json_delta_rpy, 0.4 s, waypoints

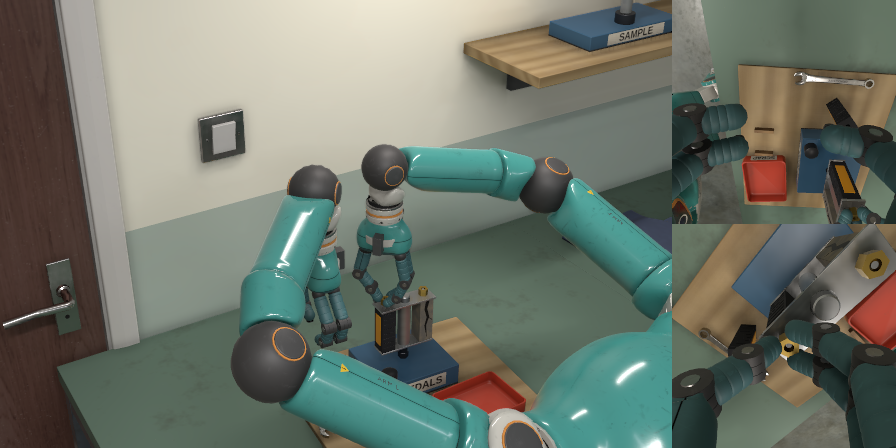R 495 39 1059, -1 0 -100, -85 -53 1, 2, tips 0 -10 145, 12 9 147, -12 9 146. L 431 232 1110, 0 0 -100, 97 -25 0, 45, tips 0 32 129, 12 -30 131, -12 -30 131. Base. Camera -500 986 1962, 67 -57 -49, -65 -76 -1

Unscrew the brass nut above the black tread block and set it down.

{"right": {"position": {"x": -0.9, "y": 0.7, "z": 2.2}, "rotation": {"roll": 0.4, "pitch": -0.1, "yaw": 31.1}, "grip": 0.00, "thumb": {"thumb_x": 0.0, "thumb_y": 8.3, "thumb_z": -3.7}, "index": {"index_x": 0.0, "index_y": -6.8, "index_z": -3.2}, "middle": {"middle_x": 0.0, "middle_y": -7.2, "middle_z": -2.2}}, "left": {"position": {"x": -0.1, "y": -0.5, "z": -0.3}, "thumb": {"thumb_x": 0.0, "thumb_y": -0.1, "thumb_z": 0.0}, "index": {"index_x": 0.0, "index_y": -0.7, "index_z": -0.1}, "middle": {"middle_x": 0.0, "middle_y": -0.7, "middle_z": -0.1}}, "base": {"forward": -0.1, "left": -0.1, "turn_left": 0.0}}
